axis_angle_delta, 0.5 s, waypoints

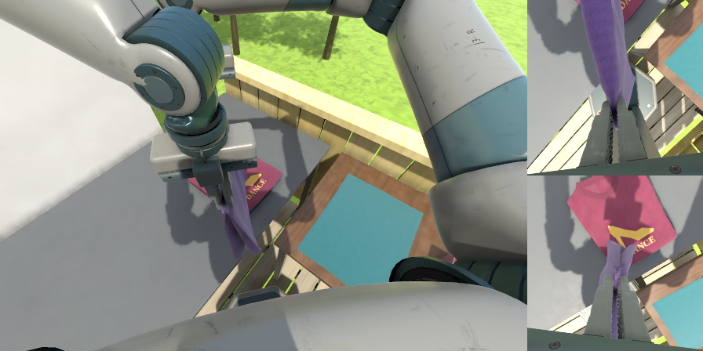R 559 18 1242, 0 0 -100, -1 -100 0, 7. L 325 19 1242, 0 -1 -100, -1 -100 1, 7. Base. Head -12 55. Camera 124 -15 1599, 56 -12 -82, -21 -98 0

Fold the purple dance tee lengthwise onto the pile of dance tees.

right position: 0.0 0.0 0.0; rotation: 0.03 0.07 -1.00 0.1; gripper: 0.6
left position: 0.0 0.0 0.0; rotation: 0.36 -0.11 -0.93 0.2; gripper: 0.4
base: 0.0 0.0 0.0
head: -0.1 -0.1
